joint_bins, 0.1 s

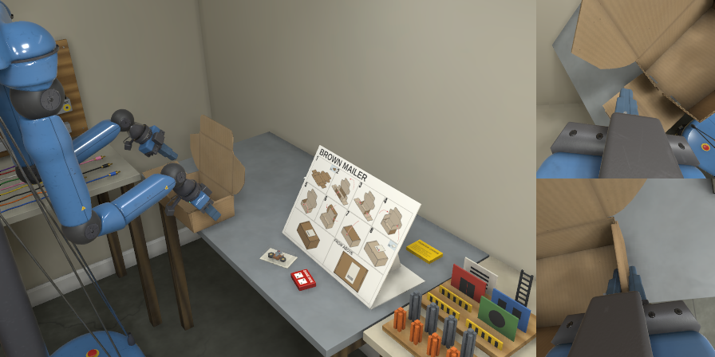R joints -16 -3 99 -8 -65 16, 524 -115 837, 53 2 -85, 2 -100 -1, 15. L joints -2 -6 116 7 -71 -56, 532 175 934, 64 -14 -76, -68 -57 -47, 0. Torso joints 727. Base. Camera -143 -1490 1803, 47 73 -49, 82 -57 -6

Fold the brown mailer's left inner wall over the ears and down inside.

128 128 128 128 128 128 21 142 126 131 143 123 136 0 128 128 128 128
